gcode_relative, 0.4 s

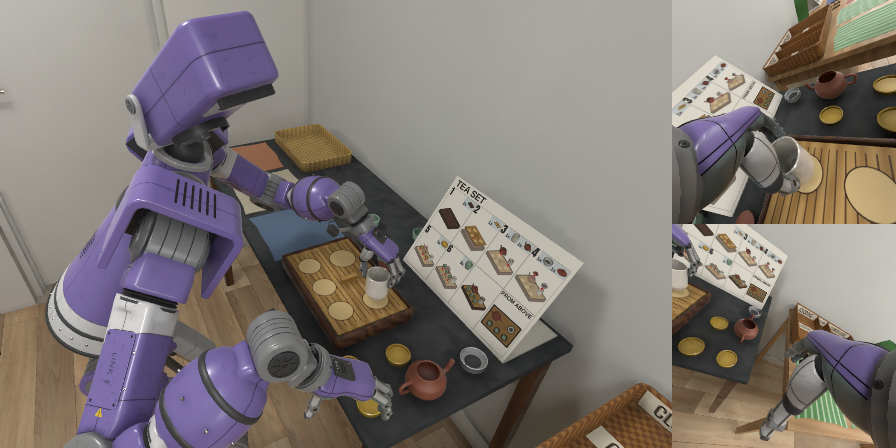R 308 -375 979, 0 0 -100, 100 0 0, 96, tips 15 -12 123, 21 106 124, 4 106 125, -13 107 122. L 489 12 879, 0 0 -100, -81 59 0, 53, tips 15 -13 124, 24 -81 125, 7 -81 125, -10 -43 56. Base. Camera 185 -762 1636, 19 79 -59, 98 -21 3

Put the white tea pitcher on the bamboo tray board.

T2 G91 G1 X0.4 Y-0.1 Z-7.1 A0.0 B0.0 C0.0 S38.3
